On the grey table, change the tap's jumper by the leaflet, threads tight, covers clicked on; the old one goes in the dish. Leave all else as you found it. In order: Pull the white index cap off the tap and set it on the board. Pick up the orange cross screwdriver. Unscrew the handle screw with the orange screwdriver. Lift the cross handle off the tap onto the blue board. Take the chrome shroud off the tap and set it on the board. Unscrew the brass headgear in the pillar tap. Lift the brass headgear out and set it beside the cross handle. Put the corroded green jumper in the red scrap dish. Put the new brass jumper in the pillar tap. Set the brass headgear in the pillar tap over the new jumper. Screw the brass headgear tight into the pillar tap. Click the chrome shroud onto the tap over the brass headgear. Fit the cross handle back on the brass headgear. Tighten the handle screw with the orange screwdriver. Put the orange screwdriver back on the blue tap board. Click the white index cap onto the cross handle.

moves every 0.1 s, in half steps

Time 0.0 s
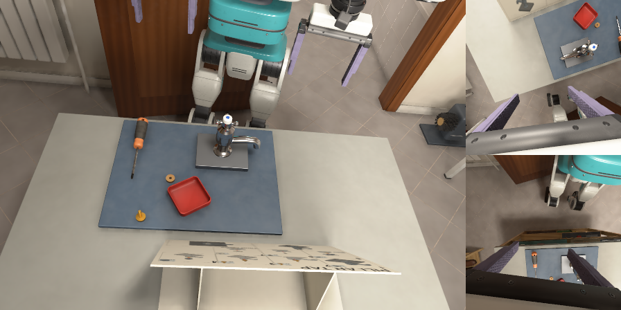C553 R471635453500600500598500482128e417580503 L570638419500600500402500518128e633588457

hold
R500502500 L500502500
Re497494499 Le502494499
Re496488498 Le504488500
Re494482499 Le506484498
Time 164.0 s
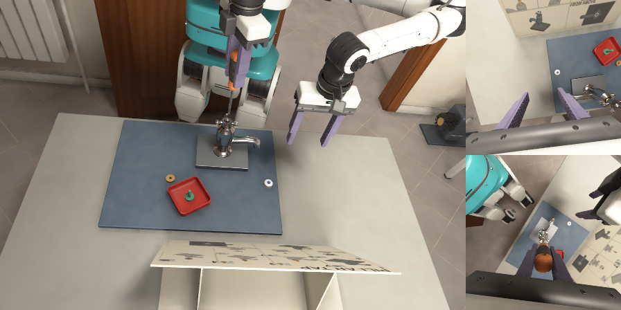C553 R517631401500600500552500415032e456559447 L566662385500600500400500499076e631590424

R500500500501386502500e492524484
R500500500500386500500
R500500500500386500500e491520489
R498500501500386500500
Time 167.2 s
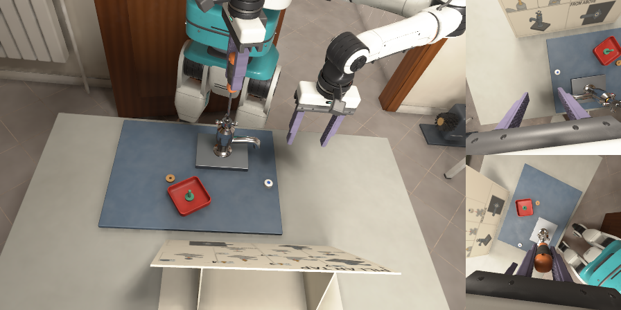C553 R516633401500600499482501598032e451576439 L566662385500600500400500499076e631590424

R500506500503614501500e506482506
R500506500501616502500
R500506500500616500500e504482507
R500506500500614500500
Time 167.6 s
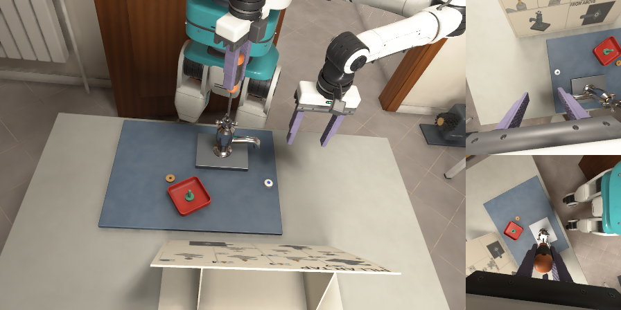C553 R516633401500600500564500577032e452571440 L566662385500600500400500499076e631589424

R500506500500614500500e505480508
R500506500501616502500
R500506500501616502500e508478512
R500506500500614500500
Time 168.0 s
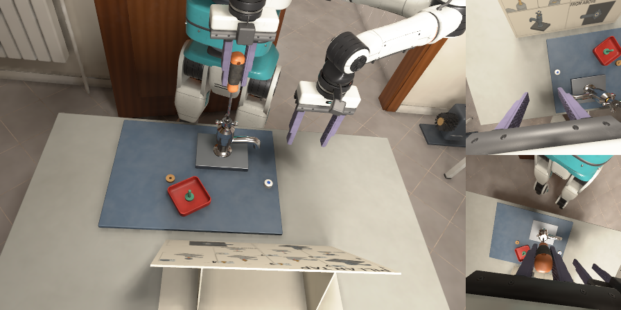C553 R516633401500600500600500500032e453567442 L566662385500600500400500499076e631589424

R500506500500614500500e508478512
R500506500500614500500
R500506500500616500500e511476514
R500506500500616500500
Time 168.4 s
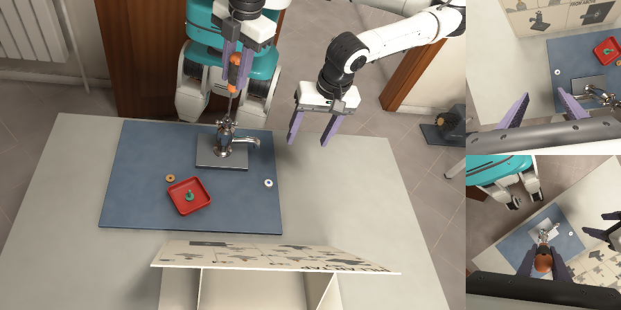C553 R516633401500600500565500424032e455562445 L566662385500600500400500499076e631590424

R500506500500614500500e516476514
R500506500500614500500
R500506500501608502500e520476516
R500498500501566502500
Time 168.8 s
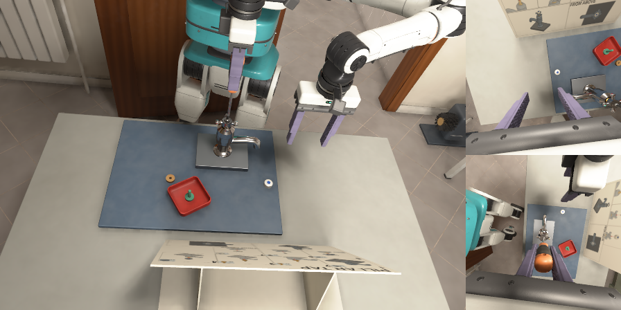C553 R516633401500600500485500401032e459556448 L566662385500600500400500499076e631589424

R500492500500516500500
R498488501500456500500
R498490501500408500500e488518489
R500496500500390500500e489522486
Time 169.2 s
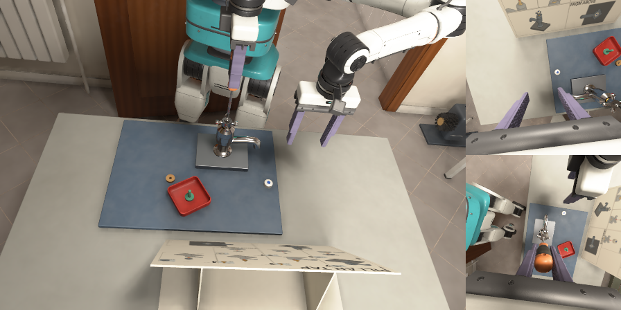C553 R516632401500600500512500401032e457558448 L566662385500600500400500499076e631590424

R500500500500388500500
R500500500500388500500e489524483
R500500500500388500500
R500500500500386500500e494522487
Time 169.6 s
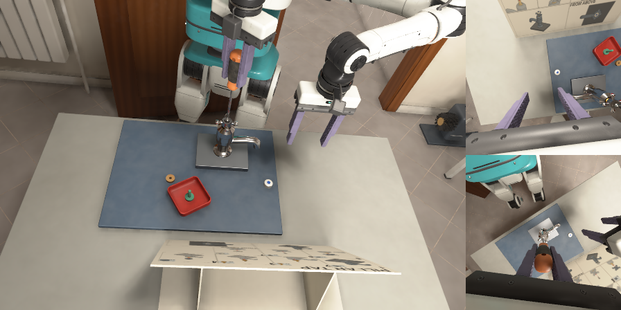C553 R516631401500600500583500444032e454563444 L566662385500600500400500499076e631590424

R500500500501386502500
R500498500500388500500
R501500502500388500500e494518490
R500500500500386500500
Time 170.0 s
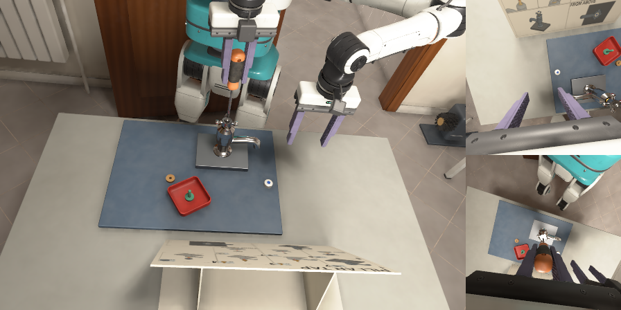C553 R516631401500600500596500528032e453568442 L566662385500600500400500499076e631590424

R500500500500386500500e497518492
R500502500500386500500
R500500500498386501500
R500500500498386501500e498514494
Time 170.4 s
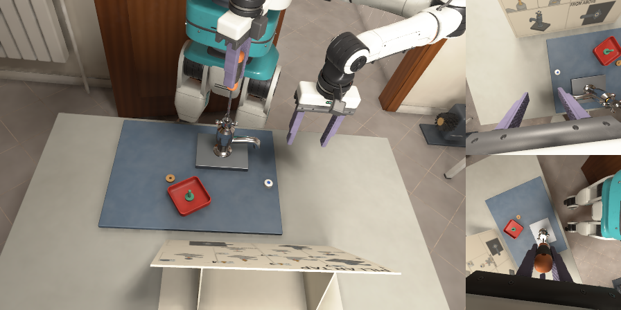C553 R516631401500600500540500592032e452573440 L566662385500600500400500499076e631590424

R500500500500386500500
R500500500500386500500e498514494
R500500500500388500500
R500498500500388500500
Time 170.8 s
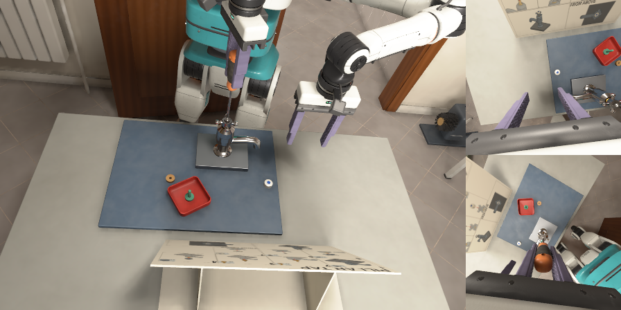C553 R516632401500600500456500590032e452576438 L566662385500600500400500499076e631590424

R500500500500386500500e500512496
R500500500500386500500
R500500500500394500500
R500500500500434500500
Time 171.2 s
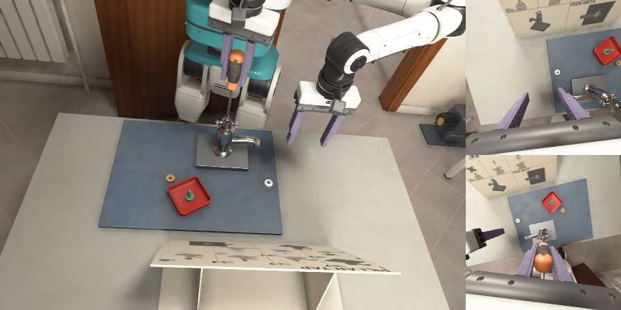C553 R516632401500600500403500526032e452580437 L566662385500600500400500499076e631589424

hold
hold
R500500500500500500500
hold
hold
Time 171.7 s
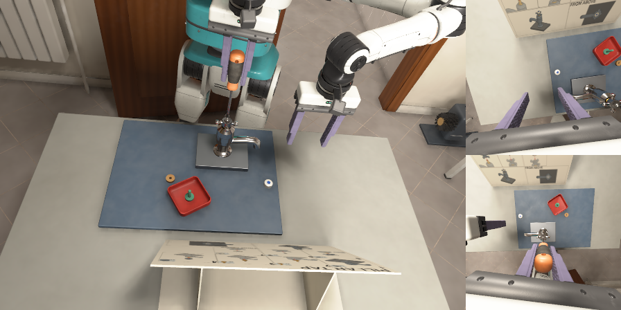C553 R516632401500600500401500516032e452580437 L566662385500600500400500499076e631589424

R502504499
R502508499
R500510500
R500512500500506500500e494502502
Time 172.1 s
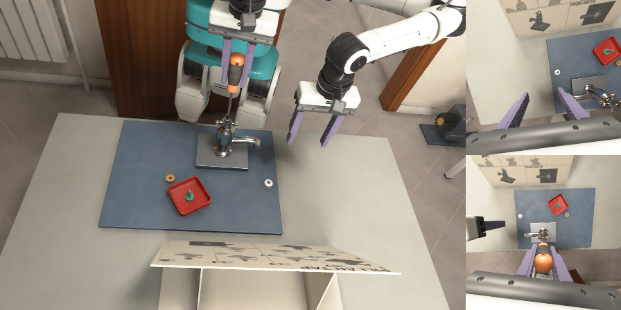C553 R516633401500600500401500517032e452581437 L566662385500600500400500499076e631589424

R500510500500542500500e497496502
R500506500500582500500e498490504
R500506500500600500500
R500506500500604500500
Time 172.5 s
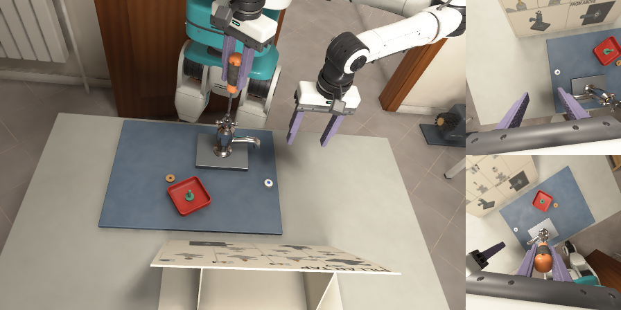C553 R516633401500600500429500570032e452579437 L566662385500600500400500499076e631590424

R500506500500604500500e500488504
R500506500500604500500
R500506500500604500500e500486504
R500506500502604499500
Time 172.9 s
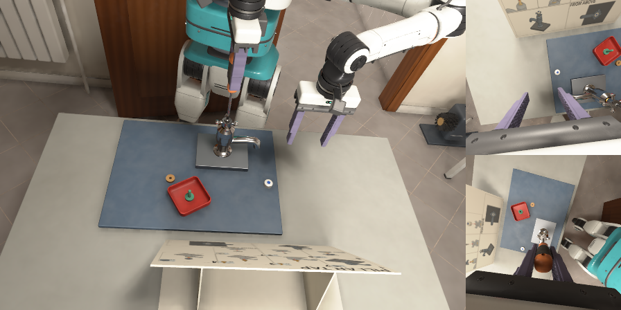C553 R516633401500600499499501600032e452576438 L566662385500600500400500499076e631590424

R500506500502606499500e502488503
R500506500501606502500
R500506500501606502500e504482507
R500506500500606500500
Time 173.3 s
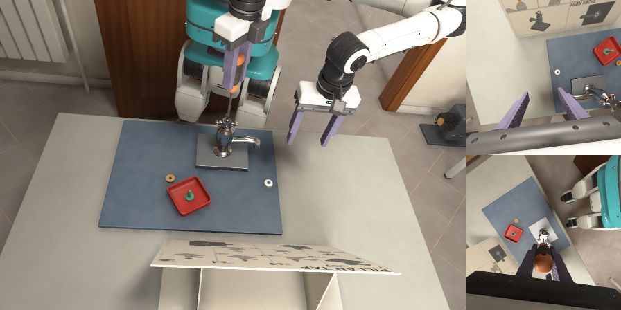C553 R516633401500600500570500572032e452572440 L566662385500600500400500499076e631589424

R500506500500606500500e504484507
R500506500502608499500
R500506500502608499500e508478509
R500506500500600500500
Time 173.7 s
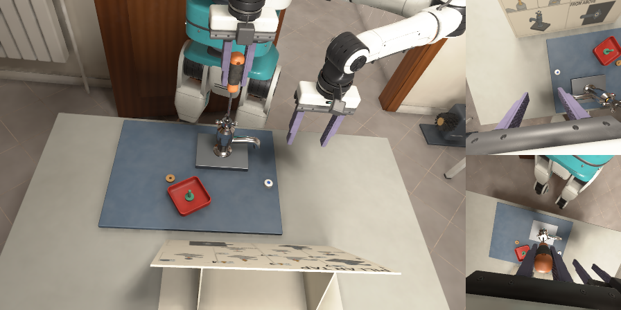C553 R516633401500600500600500503032e453568442 L566662385500600500400500499076e631590424

R500506500501564502500
R500506500501526502500
hold
hold
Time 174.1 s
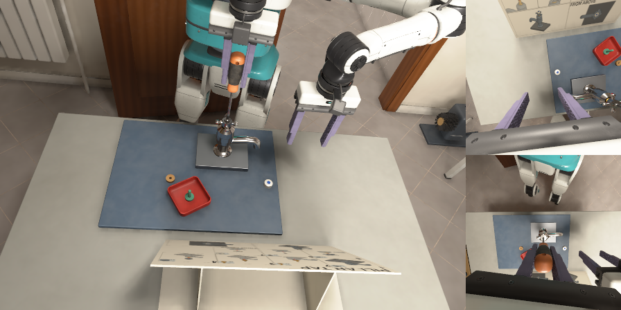C553 R517633401500600500599500485032e454567442 L566662385500600500400500499076e631590424

R500504500502498499500 L492510495500500500466
R500502500502494499500 L484522489
R500494500502500499500 L468542483
R496484498500506500500 L454560477
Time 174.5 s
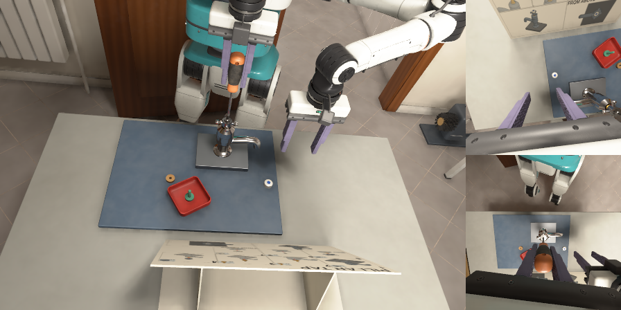C553 R516633401500600500599500486032e453567442 L561669383500600500400500499057e627590420

R482474490495490503500 L446574471e444508453
R462478482488466508500 L442580468
R437502472481442515500 L453584475
R419524462475426521500e438496514 L471580485
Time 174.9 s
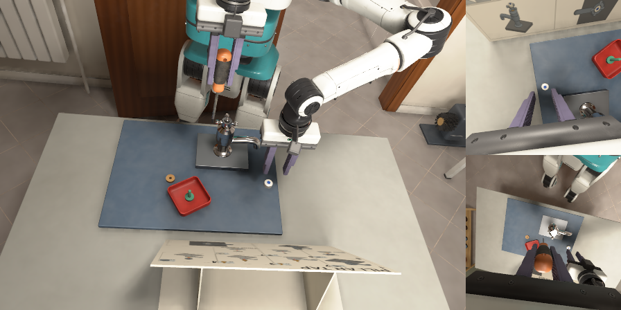C553 R506631396494599488598508517032e448565444 L550687377501600500400501499042e614594410

R410536460472416527500e428498518 L488560493
R411536465473410532500e423504521 L496538498
R420536471475410535500e422510524 L498518501
R430534476476410537500e426512529
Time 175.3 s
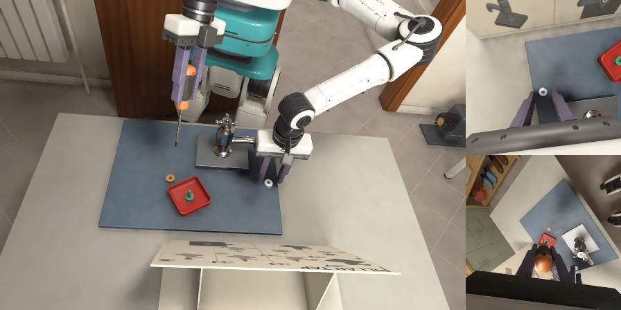C553 R487639389488591461561538570032e431566449 L549694377500600500400500499042e611598408

R441532483476410537500e426512533
R453530485472412537500e424518537
R466530488466414536500e426522540
R480526494463416535500e428526544
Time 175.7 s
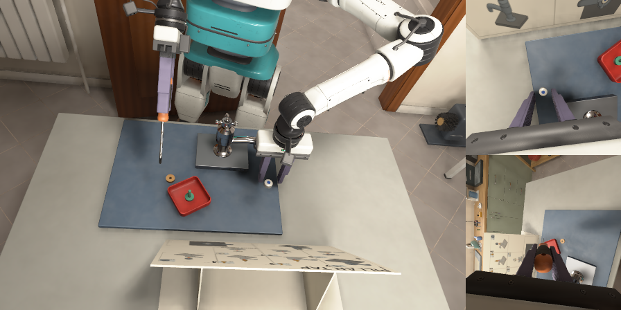C553 R478646386500577436493564576032e415570457 L549694377500600500400500499042e611598408

R491520497458424531500e433536543
R497518499455434526500
R497522499456448524500
R492526498458460520500
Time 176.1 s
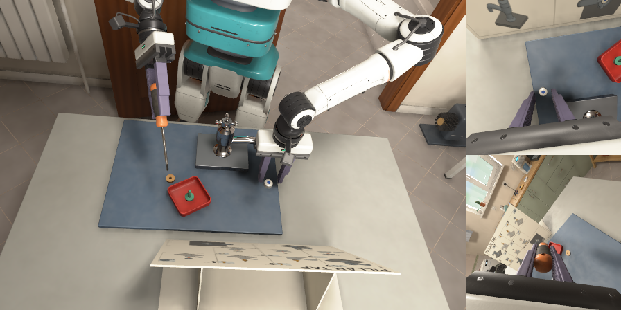C553 R476652386520554418450577539032e401581465 L549694377500600500400500499042e611598408

R481538500459472521500
R471550502462480527500
R459568507463486538500e474602526 Le500498500
R450582515462492548500e481622534
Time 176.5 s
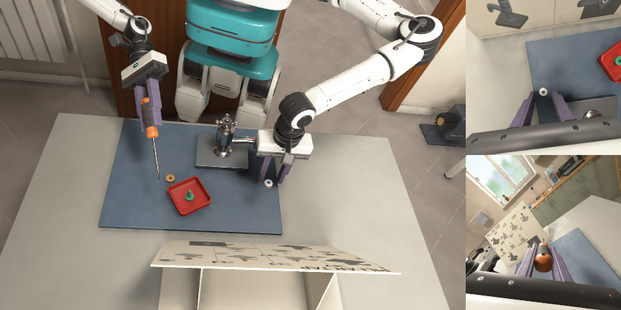C553 R469665387522535409427568509032e393602471 L549694377500600500400500499042e611598408

R447584532459498562500e492626536
R448576548459504576500e505622537
R456558564460508583500e513612539
R467542571464512578500e520600539
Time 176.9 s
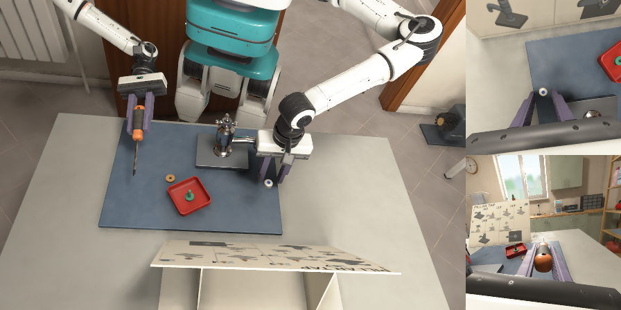C553 R458680399504514401402518498032e393628480 L549694377500600500400500499042e611598408

R481548552476510551500e525578524
R493558526489504524500e525552505
R498550508497502509500
R499532503
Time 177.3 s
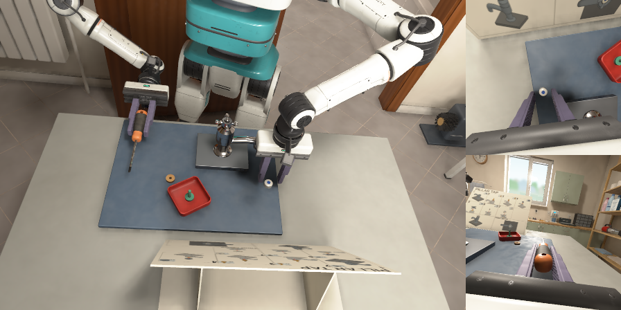C553 R456691404498505400400499502032e398641482 L549694377500600500400500499042e611598408

R500514500502500499500
hold
hold
hold
R500506500 L500508500
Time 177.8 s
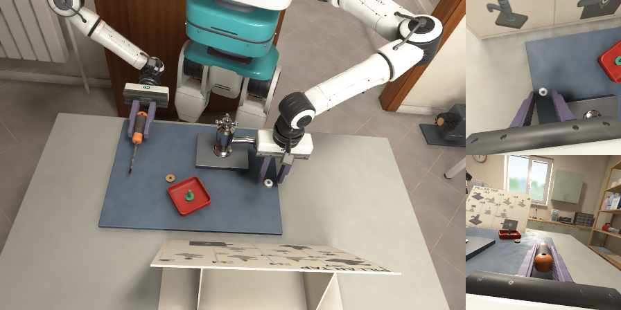C553 R456692404499506400400500501032e399642482 L549694377500600500400500499042e611598408

R500514500 L500514500
R502520499 L500520500
R500522500 L500522500
R500520500 L501520502
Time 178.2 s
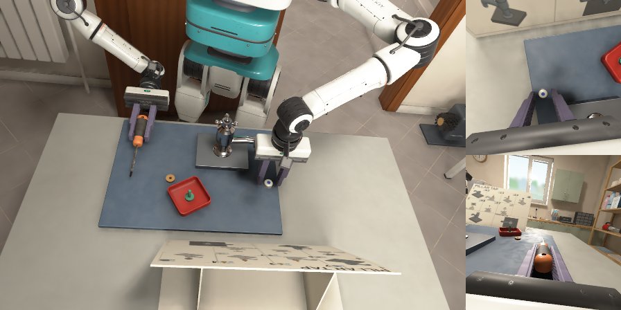C553 R456696404498506400400500501032e401644482 L549698377500600500400500499042e610600408

R500516500 L500516500
hold
L500502500
R500500500
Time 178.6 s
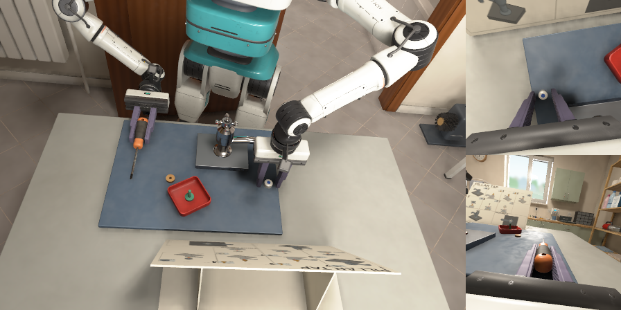C553 R456698404499506400400500501032e401645482 L549700377500600500400500499042e610601408

R500500500500500500528 L500500500500500500460
L500500500500500500460
R500500500 L500500500500500500460
L500500500500500500472
